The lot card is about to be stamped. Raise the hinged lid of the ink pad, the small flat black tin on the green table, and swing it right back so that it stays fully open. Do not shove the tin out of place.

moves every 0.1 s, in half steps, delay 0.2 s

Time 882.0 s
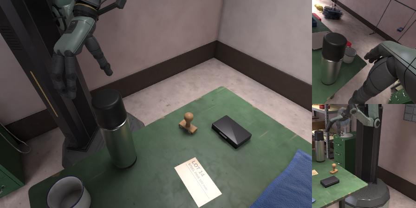C544 R453581358512597479443489418115t519487648i527625649m505626650r484626645e410568455

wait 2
Ri501500500m501500500r500488501
Ri502500500m502500500r500451492
Ri503500500m502500500r502431465
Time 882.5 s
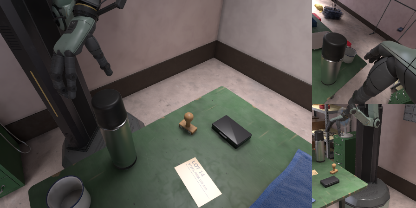C544 R453581358512597479443489419115t519487648i527625649m505626650r484626646e410568455

Rm502500500r503443438
Rr504475447
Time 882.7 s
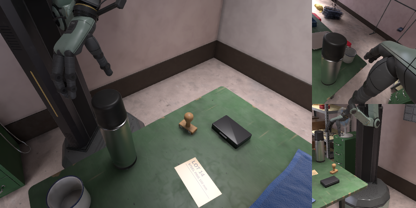C544 R453581358512597479443489419115t519487648i529625649m507626650r483589642e410568455

hold
Rr500500492
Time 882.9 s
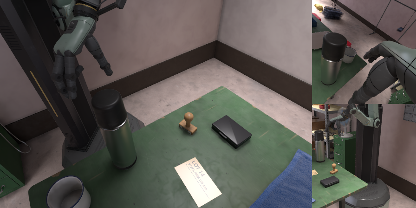C544 R453581358512597479443489419115t519487647i530625649m508626650r487549595e410568455

Ri500499500
R513500506499502498500t500504501i500494501m500496500
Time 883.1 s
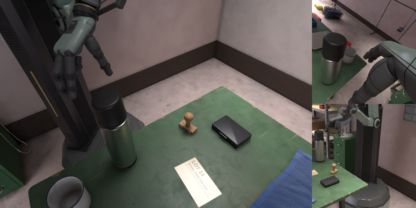C544 R453581358512597479443489419115t519487647i530625649m508626650r487548581e410568455

R535502517496504493500t500507501i500493501m500493500
R560504521494506490500t500508501i500494500m500495500
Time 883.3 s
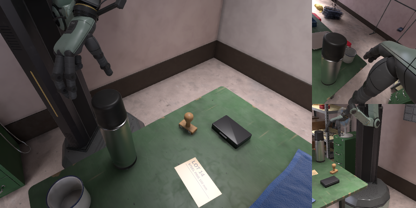C544 R453581359512597479443489419115t519487648i530624649m508626650r487548580e410568455

R580506524493508488500t500506500i500496500m500495500
R594506520494508485500m500495500
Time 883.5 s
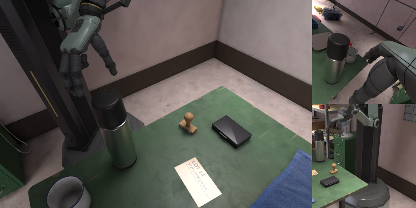C544 R458581361515596477441490420107t520493649i530618650m508620650r487548580e409568454

R598506515496508484500t500505501i500498500r500500499
R602506509497508486500t500501500i500499500m500499500r499500500
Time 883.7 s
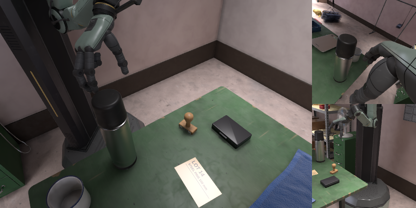C544 R468581363518595473438490422101t520497649i530616650m508618650r487548580e410569450

R601506505498508488500m500499500r499500500
R602506502500508488500r500500501
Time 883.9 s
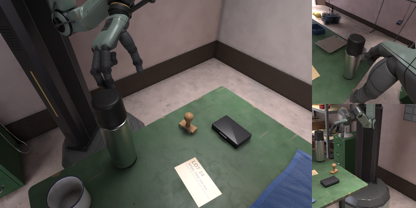C544 R479582365522593470434492425097t520499649i530614650m508615650r487548579e414570446

R602506497502510492500r501500500
R603504492505508493500
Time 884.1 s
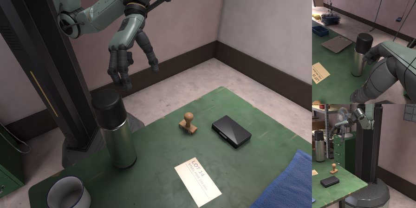C544 R491583365525591468432494427097t520498649i530614650m508615650r486548580e421570441

R602504490507508496500
R602504490509508500500
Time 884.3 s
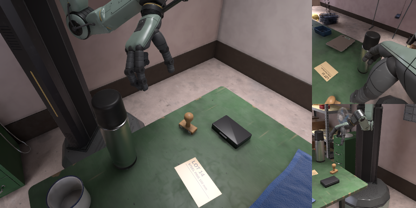C544 R502583365526591468428496430097t520498649i530614650m508615650r487548580e431570437

R602504490512508500500
R601504487513508502500
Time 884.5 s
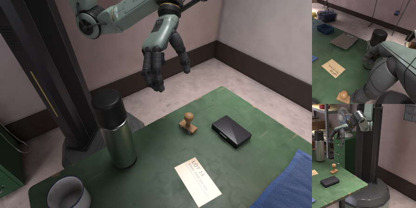C544 R514584364526592470426499433097t520498649i530614650m508615650r487548580e442568433

R601504487515508506500
R593502489516508507500
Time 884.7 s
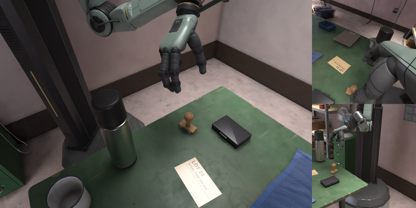C544 R525585363524593473424501435097t520498649i530614650m508615650r487548580e454565429

R584502489515506506500
R576502489513506506500
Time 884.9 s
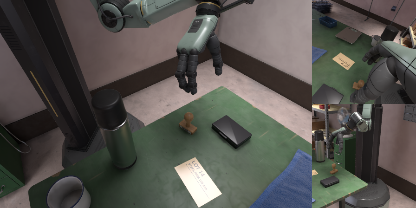C544 R536585361521595477421502438097t520498649i530614650m508615650r487548580e466559425

R569502491513506506500
R561502493512504505500
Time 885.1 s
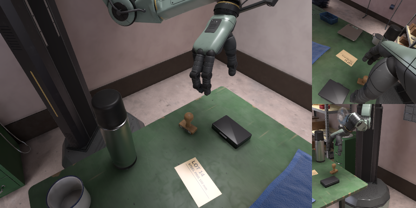C544 R545586360517597482420503441097t520498649i530614650m508615650r487548580e476553421

R554502494510504506500
R545500495510504506500
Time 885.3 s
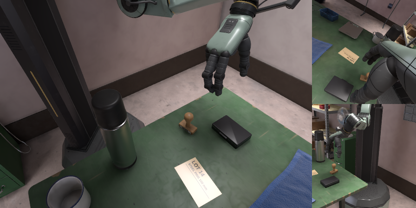C544 R552586360514598486418503443097t520498649i530614650m508615650r487548580e485546418

R537500497506502503500
R520500498503500501500
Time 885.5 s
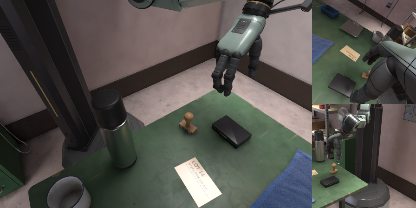C544 R558586359511599489417503444097t520498649i530614650m508615650r487548580e493538416

R505500502
R500500500502500499500
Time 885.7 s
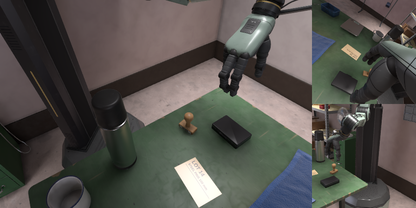C544 R561587359509599491416503445097t520498649i530614650m508615650r487548580e498532414

hold
R500500500500500500500
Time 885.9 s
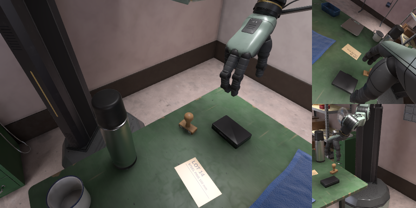C544 R562587359510599491417503445097t520498649i530614650m508615650r487548580e499531413

R500502500
R500508500e500508500
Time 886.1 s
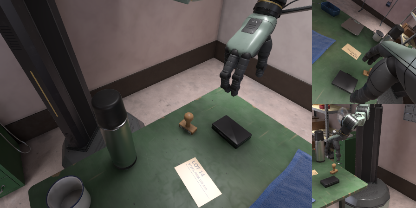C544 R562586359510599492416504445097t520498649i530614650m508615650r487548580e499531413

R498518501e500520500
R498532501e498534501
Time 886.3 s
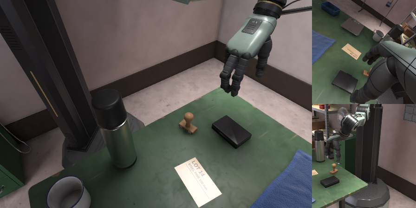C544 R562587359510599492416504445097t520498649i530614650m508615650r487548580e499531413

R500542500e500540500
R502552499e500542500
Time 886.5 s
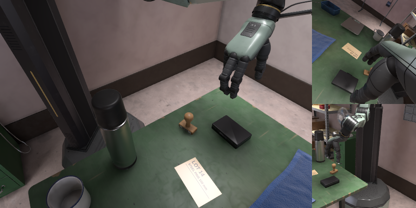C544 R562590359510599492416504445097t520498649i530614650m508615650r487548580e499533413

R502550499e500542500
R500542500e500542500
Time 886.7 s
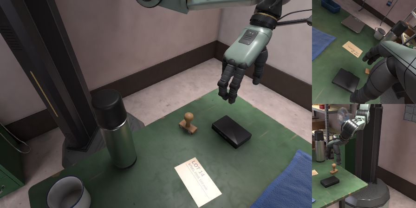C544 R562595359510599492416504445097t520498649i530614650m508615650r487548580e499537413

R498538501e500542500
R498538501e500542500
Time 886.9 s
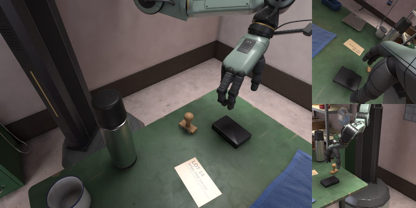C544 R562601359510599492416504445097t520498649i530614650m508615650r487548580e499542413

R500542500e500542500
R500544500e500542500
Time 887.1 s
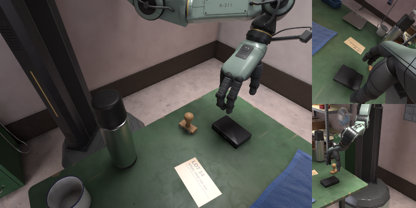C544 R562605359510599492416504445097t520498649i530614650m508615650r487548580e499546413

R500540500e500540500
R500538500e500540500
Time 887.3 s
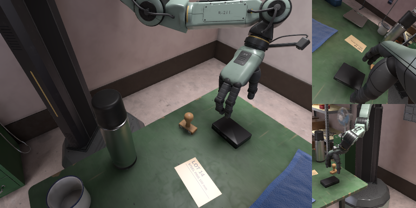C544 R562610359510599492416504445097t520498649i530614650m508615650r487548580e499551413

R500538500e500542500
R500538500e500542500
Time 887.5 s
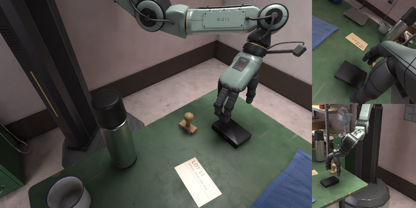C544 R562614359510599492416504445097t520498649i530614650m508615650r487548580e499556413

R500528500e500542500
R500514500e500526500
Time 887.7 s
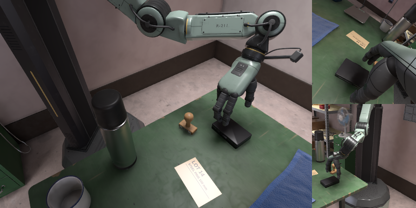C544 R562619359510599492416504445097t520498649i530614650m508615650r487548580e499560413

hold
hold
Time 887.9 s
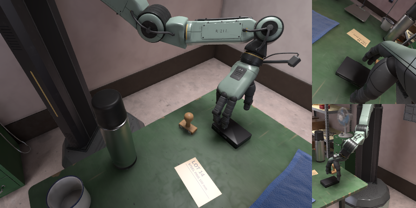C544 R562621359510599492416503445097t520498649i530614650m508615650r487548580e499565413

hold
hold
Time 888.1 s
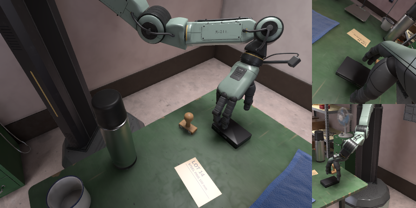C544 R562621359510599492416504445097t520498649i530614650m508615650r487548580e499566413

R481518488
R467534478
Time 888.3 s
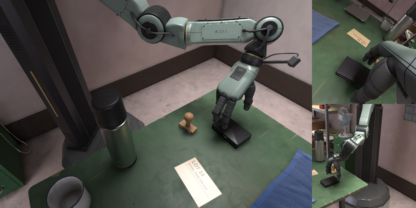C544 R562621359510599492416504445097t520498649i530614650m508615650r487548580e499566413

R474542483
R492540493
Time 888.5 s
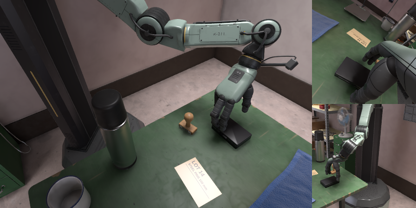C544 R559624357509599492416503445097t520498649i530614650m508615650r487548580e497567413

R500534500
R501526502
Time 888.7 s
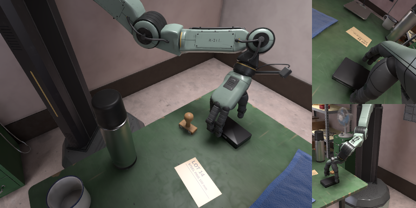C544 R557629356510599492416504445097t520498649i530614650m508615650r487548580e495570412

R501516502
R500510500
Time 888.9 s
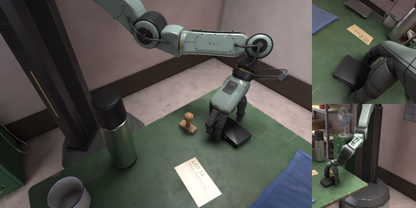C544 R557632356510599492416504445097t520498649i530614650m508615650r487548580e495570412

R500510500
hold
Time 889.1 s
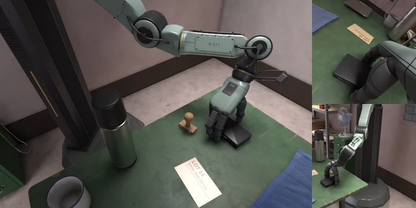C544 R557633356509599491416503445097t520498649i530614650m508615649r487548580e495569412

Rm500501501
hold
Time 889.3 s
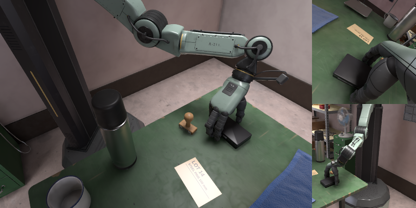C544 R557633356509599491416502445097t520498649i530614650m508614649r487548580e496569412

Rt500502500i500499500m500498501
Rt500505500i500496500m500494501
Rt500505500i500496500
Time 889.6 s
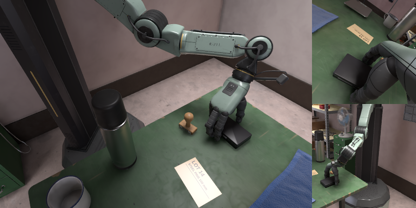C544 R557633356508599491416502445097t520498649i530614650m508614649r487548580e496569412

Rt500505500i501496500
Rt500505500i501496500m500494501
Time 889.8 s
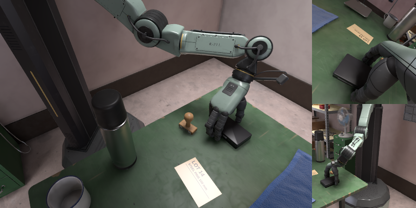C544 R557633356508599491416502445092t520502649i530612650m508614649r487548580e496569412

Rt500505500i500495500
Rt500505500i500495500
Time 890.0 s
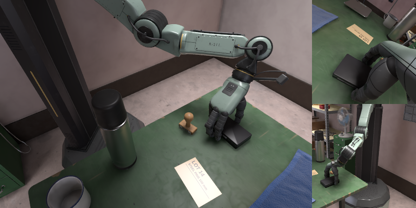C544 R557633356508599491416502445088t520504649i531609650m508613649r487548580e496569412

Rt500504500i500495500
Rt500504500i500495500
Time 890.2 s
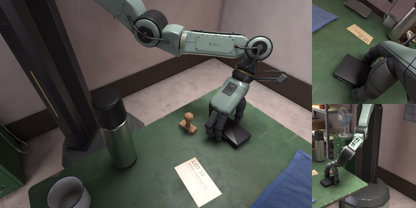C544 R557633356508599491416502445083t520507649i531606650m508613649r487548580e496569412

Rt500499500i500501500
Rt499500500i499500500m500499500
